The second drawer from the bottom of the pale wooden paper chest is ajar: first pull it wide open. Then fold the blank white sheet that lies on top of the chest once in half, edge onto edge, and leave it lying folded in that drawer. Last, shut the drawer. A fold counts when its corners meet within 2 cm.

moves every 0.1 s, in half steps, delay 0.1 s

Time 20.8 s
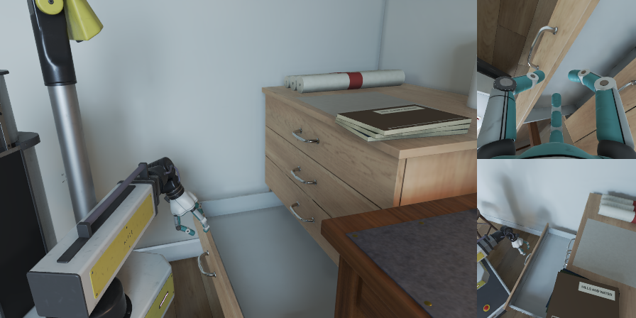C520 R463655515543590512586456524045t500470646i526515647m474515647e433601483

R500462500e506460501
R500478500e503476500
hold
hold
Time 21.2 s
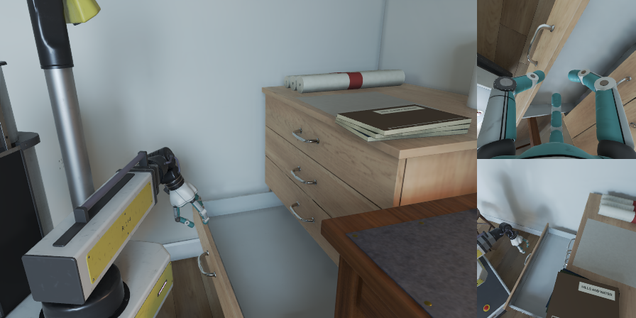C520 R463648515541590512587457525045t500470646i526515647m474515647e434593483

Rt500494500i508505500m495503500
Ri514509502
Ri514509502
Ri515508501
Ri515508500
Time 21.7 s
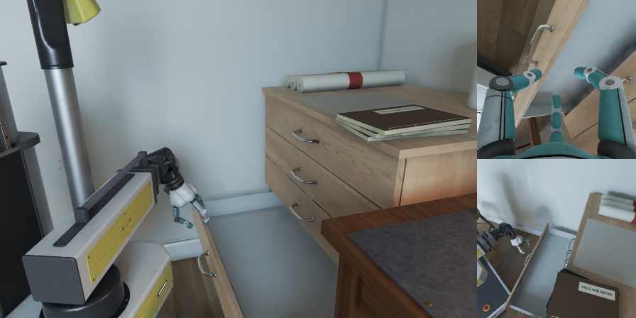C520 R463649515541590512587457525060t500465646i537522648m469518647e434593483

Ri515508499
Ri515509498
Ri515509497
Ri515509496
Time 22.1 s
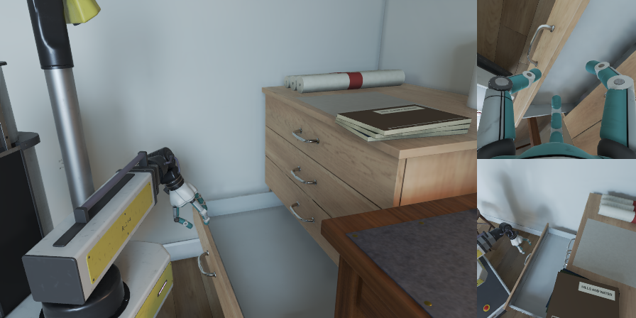C520 R463649515541590512587457525074t500464646i554531648m469518647e434593483

Ri515509495
Ri514508494
Ri514508493
Ri514508492
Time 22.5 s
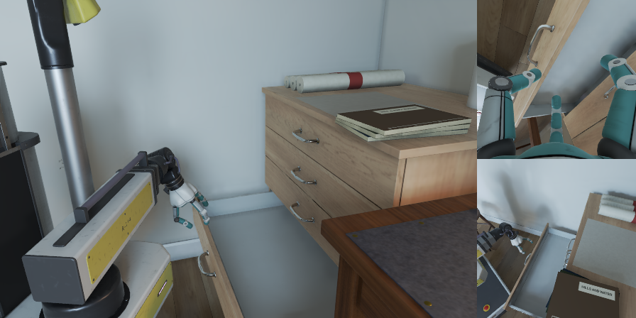C520 R463649515541590512587457525085t500464646i569540644m469518647e434593483

R502498499i511506493
R502494499i508505495
R500486500i506503497e500488500
R498480501e500480500
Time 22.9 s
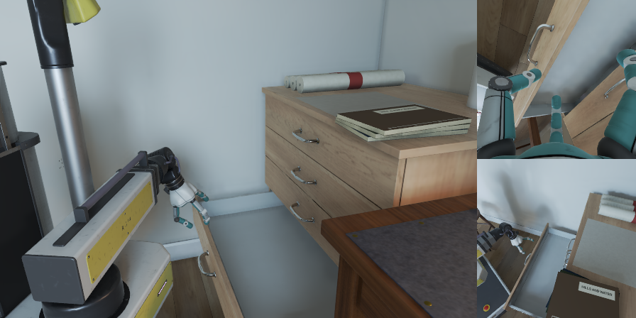C520 R463648515541590512587457525097t500464646i585549635m469518647e434592483

R500472500i504503497e500472500
R500466500i504503497e500466500
R499458498i504503497e499460498
R500452500i504502497e497456500
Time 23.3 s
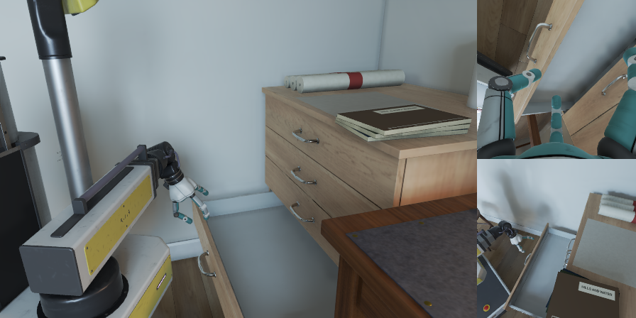C520 R463643515541590512587457525101t500464646i589552633m469518647e434587483

R500446500i504502497e496452498
R500440500i504502497e494452499
R500440500i504502497e493452497
R502442499i504502497e496452498
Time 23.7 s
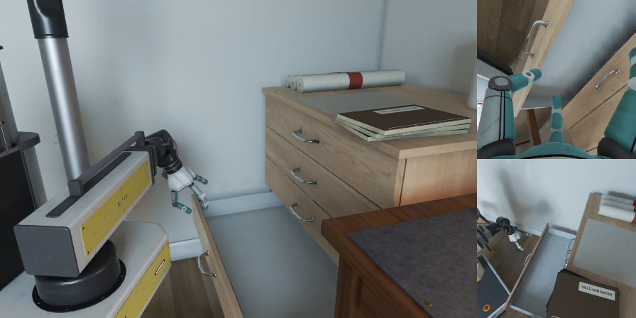C520 R462633515542590512587456524104t500464646i594554630m469518647e433578483

R502442499e499452498
R500444500e500452500
R500442500e497452500
R500442500e497452500
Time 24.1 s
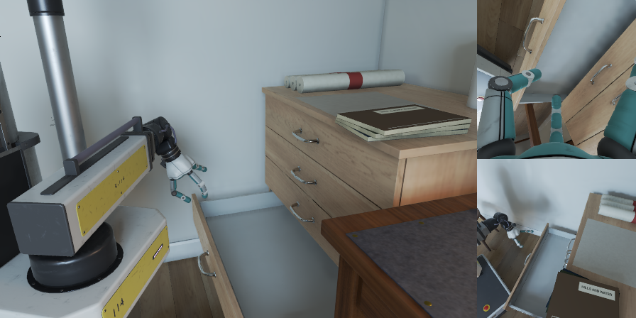C520 R463623515543590512586456524107t500464646i598556627m469518647e433568482

R500442500e499452498
R500444500e500452500
R500442500e500452500
R500442500e499452498
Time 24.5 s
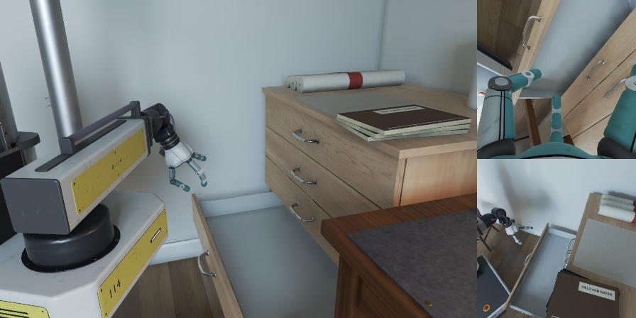C520 R463613515543590512586456524107t500464646i598556627m469518647e433558483

R500442500e497452500
R500440500e499452498
R500444500e500452500
R500444500e500452500
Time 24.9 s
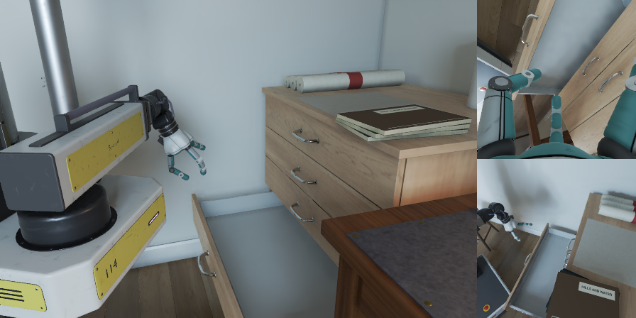C520 R463603515543590512586455524107t500464646i598556627m469518647e433548483

R502442499e499452498
R502442499e499452498
R500442500e497452500
R500442500e497452500
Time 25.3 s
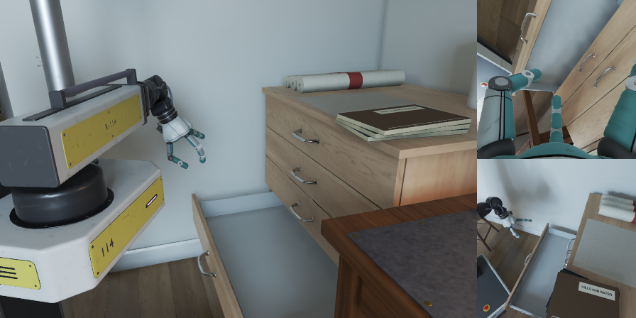C520 R463593515543590512586456524107t500464646i598556627m469518647e433538482

R500442500e497452500
R500442500e499452498
R500442500e499452498
R500444500e500452500
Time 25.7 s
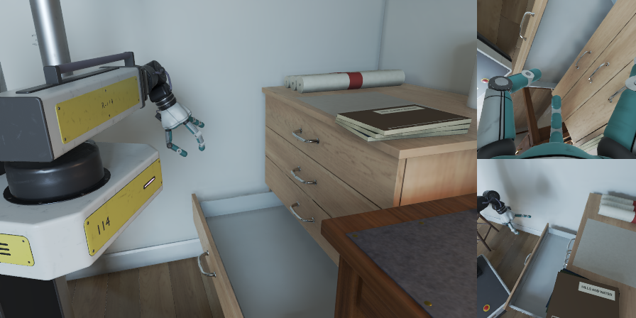C520 R463583515543590512586456524107t500464646i598556627m469518647e433528483

R500444500e499452498
R500442500e499452498
R499442498e499452498
R499442498e499452498
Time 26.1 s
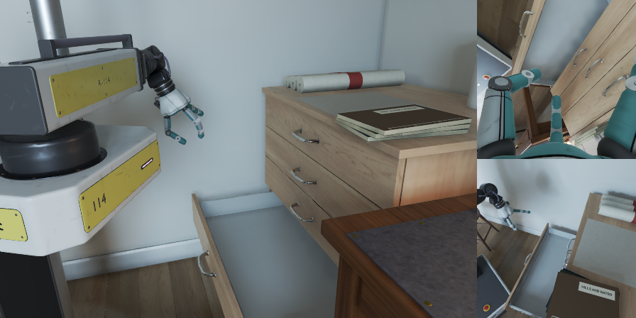C520 R463573515543590512586456524107t500464646i598556627m469518647e433518483

R500444500e500452500
R500444500e500452500
R500444500e500452500
R500444500e500452500
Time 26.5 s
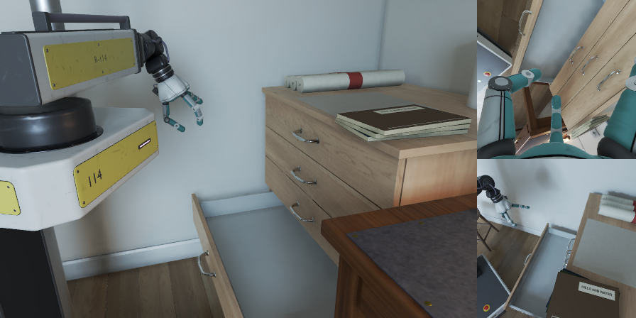C520 R463563515542590512586456524107t500464646i598556627m469518647e433508483

R500448500e501452502
R502454499e506452501
R502462499e504460502
R500474500e501472502
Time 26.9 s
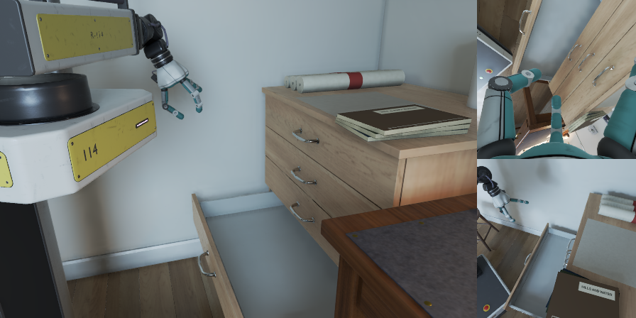C520 R463553515541590512587457525107t500464646i598556627m469518647e434498483

R498484501e498484501
R500490500e500490500
hold
hold
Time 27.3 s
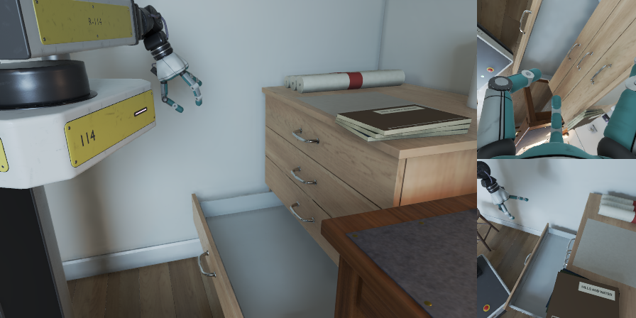C520 R463549515541590512587457525107t500464646i598556627m469518647e434493483

hold
R519502506498498501500t500502499i501500499
R542504515498496504500
R568506523495492506500i500500499
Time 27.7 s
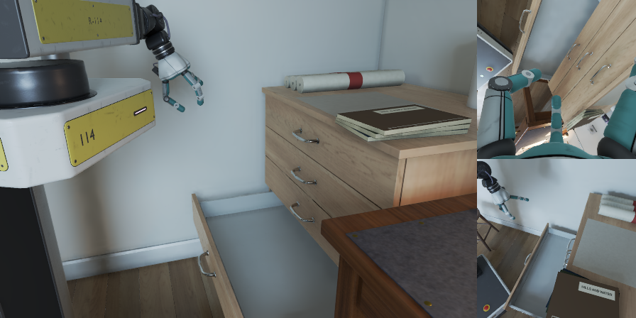C520 R465549515540591511587458526107t500465646i598556627m469518647e435493483

R584506526493490507500
R595508531493490507500i499500500
R601508532494490509500
R602508534494488509500i501501499
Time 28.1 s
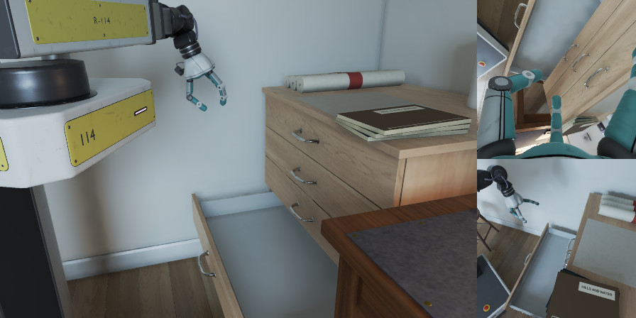C520 R482551521535593510587464533104t500466645i595555629m469518647e451493490

R603506533494488509500
R602506534493488507500
R601506532493488507500i502501499
R602506534494488509500t500500501i502501499
